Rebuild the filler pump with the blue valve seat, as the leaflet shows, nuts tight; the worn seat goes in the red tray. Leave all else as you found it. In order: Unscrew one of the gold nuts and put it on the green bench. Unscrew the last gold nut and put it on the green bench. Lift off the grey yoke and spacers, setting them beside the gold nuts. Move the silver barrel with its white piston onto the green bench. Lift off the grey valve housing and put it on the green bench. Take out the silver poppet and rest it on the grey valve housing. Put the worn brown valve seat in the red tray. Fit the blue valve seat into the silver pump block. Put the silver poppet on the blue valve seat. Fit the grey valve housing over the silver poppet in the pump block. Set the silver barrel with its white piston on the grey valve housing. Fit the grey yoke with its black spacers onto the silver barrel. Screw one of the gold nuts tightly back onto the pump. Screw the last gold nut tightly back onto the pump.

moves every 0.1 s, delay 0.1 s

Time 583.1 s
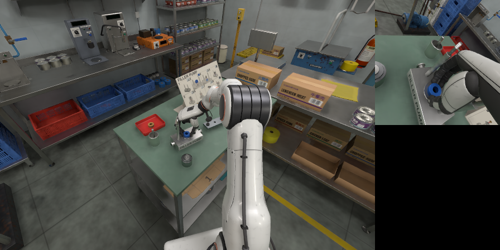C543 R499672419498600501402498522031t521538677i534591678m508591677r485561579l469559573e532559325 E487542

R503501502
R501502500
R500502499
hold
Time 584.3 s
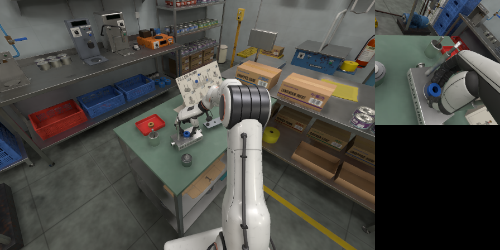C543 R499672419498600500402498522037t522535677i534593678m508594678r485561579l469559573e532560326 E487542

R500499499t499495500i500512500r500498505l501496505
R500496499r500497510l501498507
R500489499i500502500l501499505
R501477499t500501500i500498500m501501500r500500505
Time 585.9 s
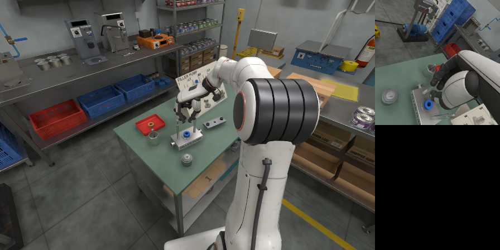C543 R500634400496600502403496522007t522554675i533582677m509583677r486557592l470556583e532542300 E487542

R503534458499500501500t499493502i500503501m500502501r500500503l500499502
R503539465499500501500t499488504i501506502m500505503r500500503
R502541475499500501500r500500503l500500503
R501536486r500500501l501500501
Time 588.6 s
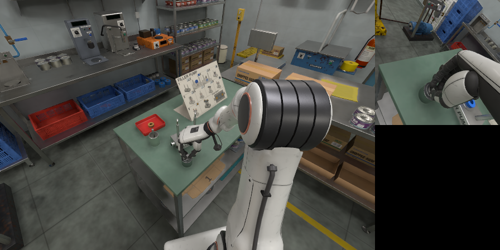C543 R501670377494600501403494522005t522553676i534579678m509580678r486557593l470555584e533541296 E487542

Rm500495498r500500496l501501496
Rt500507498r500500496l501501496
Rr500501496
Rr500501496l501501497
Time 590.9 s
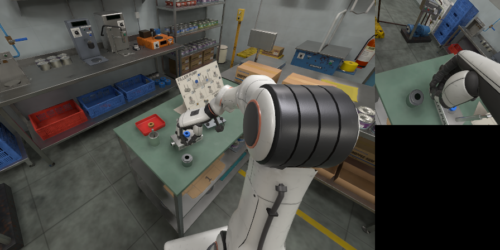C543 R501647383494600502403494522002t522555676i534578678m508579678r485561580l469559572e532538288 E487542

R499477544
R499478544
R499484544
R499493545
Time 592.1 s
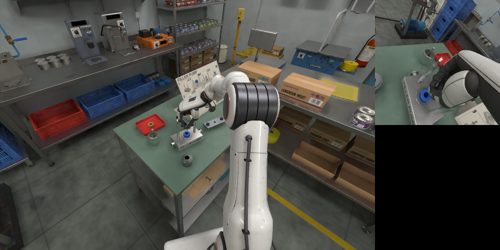C543 R500660419494600501403494522002t522555676i534577678m509579677r485561580l469559572e533556322 E487542

hold
hold
R500499499
R500500499
R500504499
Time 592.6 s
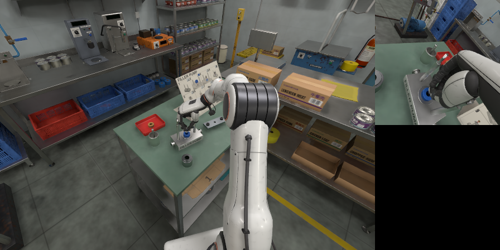C543 R500661419494600502403494522002t522555676i534577678m509579678r485561580l469559572e533556322 E487542

R501508499
R501509499
R501508499
R501507499
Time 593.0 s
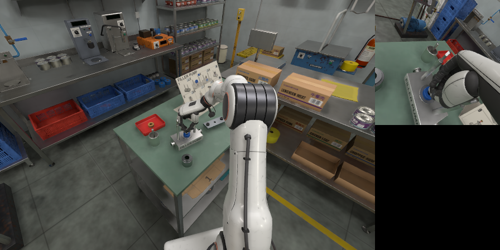C543 R500665419494600501403494522002t522555676i534577678m509579678r485561580l469559572e533557323 E487542

R501506499
R500506499
R500505499
R500504499
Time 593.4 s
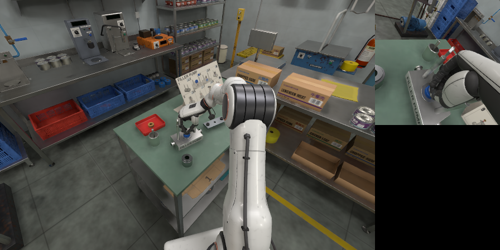C543 R500668419494600501403494523002t522555676i534577678m509579677r485561580l469559572e533558324 E487542

R500506499
R501507498
R501508498
hold
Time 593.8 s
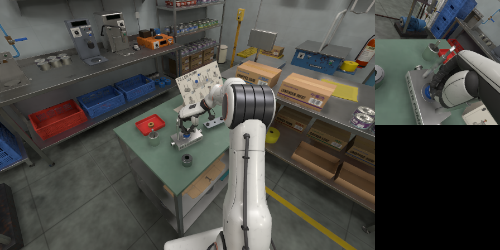C543 R500668419494600502403493523002t522554676i534577677m509579677r485561580l469559572e533558325 E487542

Rt501511497i499496499
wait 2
R501505498
R501502498
R500500498
R500499498t500508497i499497498m500496498
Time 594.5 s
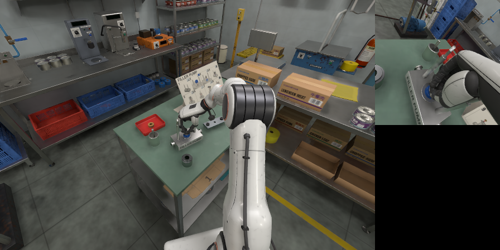C543 R500668419494600502403493523002t522555676i534577678m509579677r485561580l469559572e533558324 E487542

R500498498t500503499i500499499m500498499
R500497499t500499500i500501500m500501500
Rt500498500i500501500m500501500
Rt500498500i500502500m500502500
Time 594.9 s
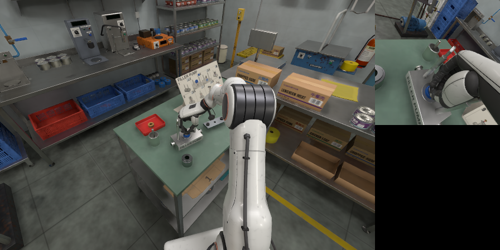C543 R500668419494600502403494522005t522553676i534578678m509580678r485561580l469559572e533558324 E487542

Rt500498500i500502500m500502500
Rt500496500i500506500m500505500r500499502l500499502
Rt500496500r501496505
R501498499r500497509l501497507
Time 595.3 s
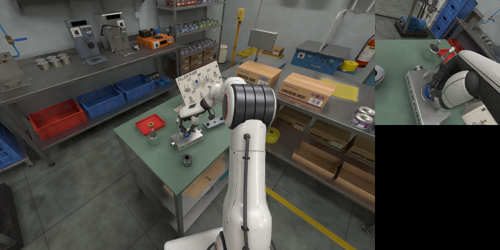C543 R500668419494600502403494522010t522551676i534581678m509583678r485560580l469559572e533558324 E487542

R501496499r500499506l501498505
R500490499t500495500i500505500m500504500r500500504l502497505
R500480499t500490500i500511500m500510500r500500503l501499506
R500468499t500485500i500515500m500514500r500499504
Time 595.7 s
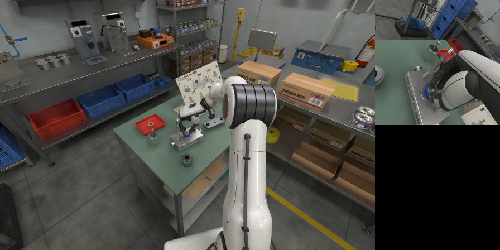C543 R500666419494600502403494522018t522547676i534586677m509587678r486557588l469556579e533557323 E487542

R501457499t500483500i500517500m500517500r500500503l500501504
R501449499t500483500i500516500m500516500r500500503
R501447499
R500448497
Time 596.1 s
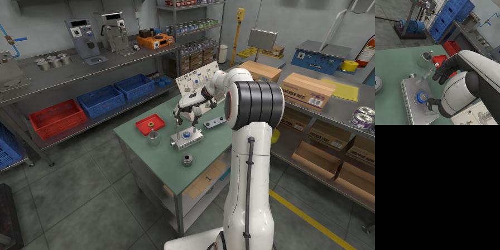C543 R500646419494600502403494522062t522525676i534608678m509608678r486557593l469556584e533552316 E487542

R500450491499499500500
R500458481
R500480466499500499500
R500501455
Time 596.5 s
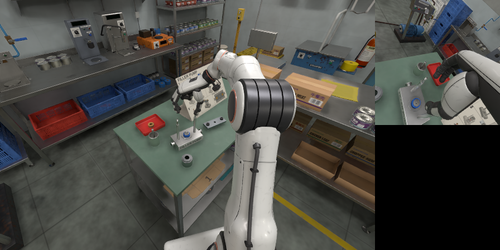C543 R500628415494600502403494522068t522522676i534611677m509611678r486557593l469556585e532548310 E487542

R500516451499500499500
R500523453499500498500
R500528455
R500532459
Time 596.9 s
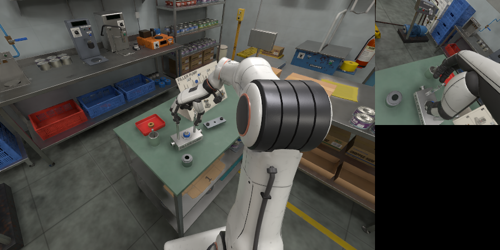C543 R500633395496600502403496523068t522522676i534611677m509611678r486557593l469556585e532540293 E487542

R500538465499499499500
R500543473
R500547483499500499500
R501546491
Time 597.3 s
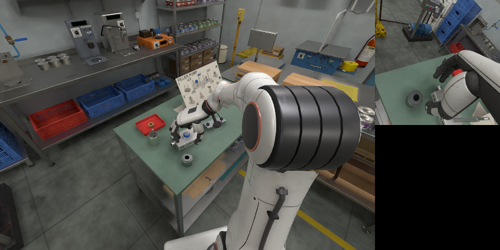C543 R500649381498600501402497522068t522522676i534611677m509611678r486557593l469556585e531538287 E487542

R501538496
R500525498
R500510499
hold
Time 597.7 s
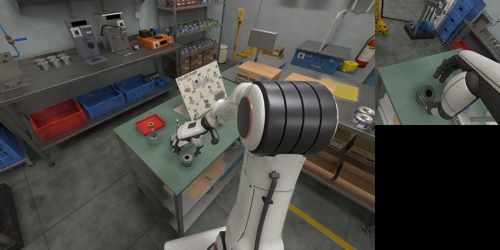C543 R500666378498600500402498522068t522522676i534611677m509611678r486557594l469556585e531540294 E487542

hold
hold
R500510500
R500520500
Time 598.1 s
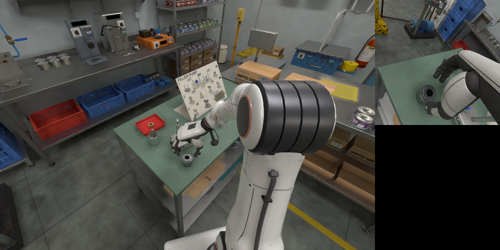C543 R500666378498600501402498522068t522522676i534611677m509611678r486557594l469556585e531540294 E487542

R500525500
R500523499
R500517499
R500509499
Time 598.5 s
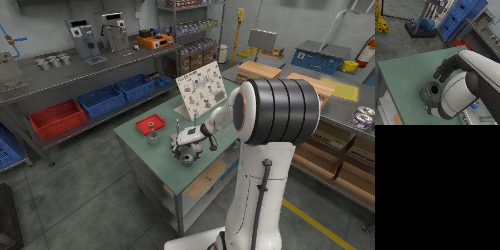C543 R500677378498600500402498522068t522522676i534611677m509611678r486557594l469556585e532543301 E487542

R500503499
hold
hold
Rt500504500i500498500m500497500
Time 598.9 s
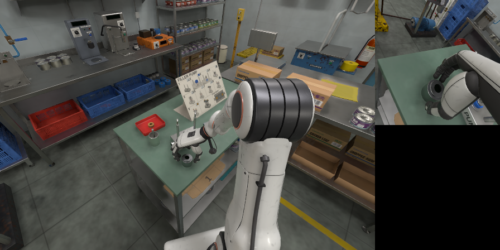C543 R499678378498600500402498522068t522522676i534611677m509611678r486557594l469556585e532543302 E487542

Rt500506500i500496500m500495500
hold
Rt500504500i500496500m500495500
Rt500498500i500496500m500495500
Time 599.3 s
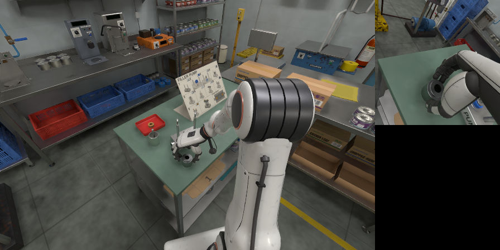C543 R499678378498600500402498522059t522526676i534607678m509606678r486557594l469556585e532543302 E487542

Rm500495500
Ri500496500m500495500
Ri500496500m500495500
Rm500501500
R501500499i500497501m500501500
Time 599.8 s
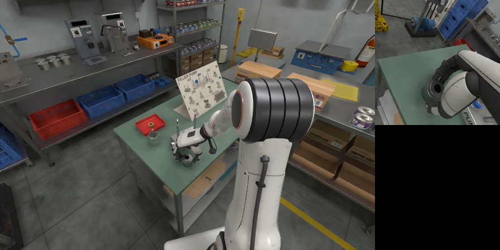C543 R499678378498600501402498522055t522524676i534601678m509600678r486557594l469556585e532543302 E487542

Ri500497501
Rt500501500i500501500m500499500
Rt500511499i499496499m500494499r500500498l501500498
Rt501522497i499492498m500490497r500500496l501500496
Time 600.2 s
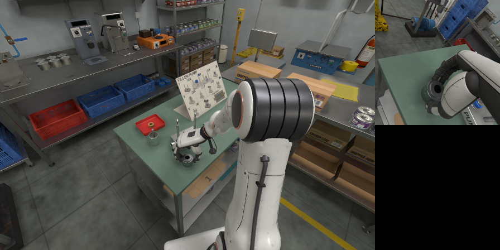C543 R499679378498600501402498522055t522525676i534600678m509601678r486557593l470556585e532543302 E487542

Rt502528495i498487497m500487496r500500496
Rr500500496l501501496
Rt502528494i498485497m500485496r500500496l501501496
Rr500501496
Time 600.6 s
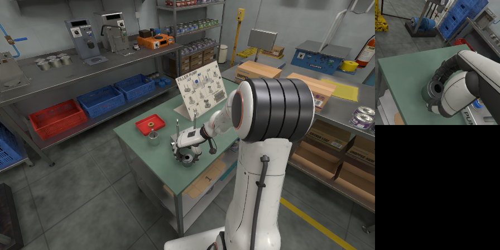C543 R499679378498600500402498522050t522528676i533599678m509599678r486557588l470557579e532543302 E487542

Rr500501496l500501497
R501499500m499486495r500501496l500501497
R501495500
R500490499r499501497l500501497
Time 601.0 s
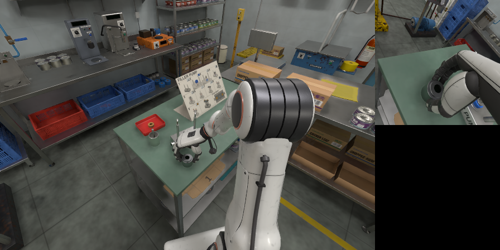C543 R500678378498600500402498522050t522528677i533599678m508599678r486558583l470558575e532543301 E487542

R500481499
R500471499r499502498l500501498
R501458500
R501450501
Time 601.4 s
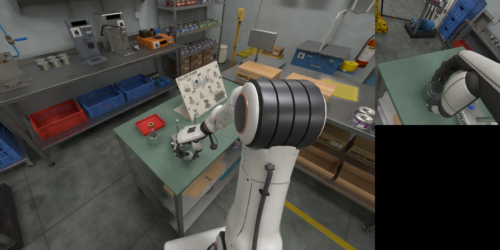C543 R499670378498600501402498522050t522528677i533599678m508599678r486559581l469559573e532541297 E487542

R500448506r500502499
R500451513
R500455522
R500458530
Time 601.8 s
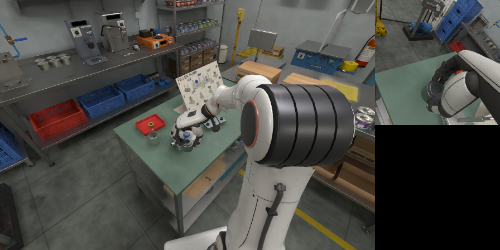C543 R500648382498600501403498522050t522528677i533599678m508599678r486561580l469559573e531538288 E487542

R500463536
R500466538
R500467539
R500468539
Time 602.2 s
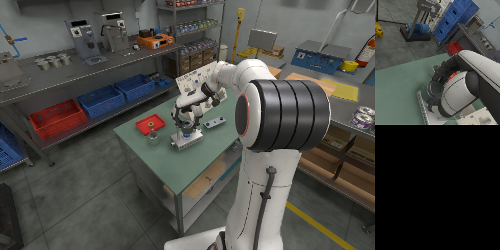C543 R499633398498600500402498522050t522528677i533599678m508599678r486561580l469559573e531541295 E487542

R500475541
R500486541
R500511531
R500534518
